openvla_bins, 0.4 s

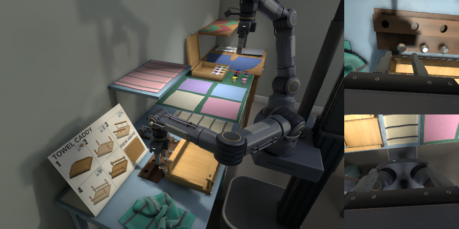R 326 -311 995, 0 84 54, 42 -49 76, 110. L -53 204 989, 0 84 54, 42 -49 76, 44. Base. Camera 794, 0 -84 -54

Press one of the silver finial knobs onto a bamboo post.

128 128 128 128 128 128 255 128 148 141 128 128 128 102 128 128 128
